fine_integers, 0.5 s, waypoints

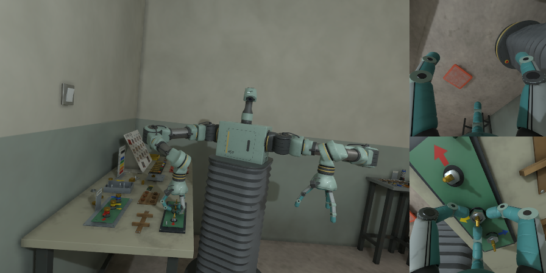R 456 -154 23, 0 -1 -100, -47 -88 1, 34, tips 0 -25 133, 21 13 132, -22 12 133. L 301 423 150, 0 0 -100, 7 -100 0, 142, tips 0 82 147, 71 -41 147, -71 -41 147. Base. Camera 1314 357 488, -90 -43 -11, -44 89 11
45565,-15448,2284,30418,-7564,0,3407,0,-2529,13275,2135,1292,13219,-2173,1209,13259,30132,42262,15020,31361,1140,16,14210,0,8201,14657,7108,-4107,14653,-7108,-4105,14653,0,0,0

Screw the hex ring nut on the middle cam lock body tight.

45628,-15347,2212,29045,11910,-6,3424,0,-2522,13275,2078,1351,13222,-2199,1190,13266,30122,42174,15068,31369,1061,45,14210,0,8202,14656,7109,-4106,14653,-7108,-4105,14653,-5,12,5
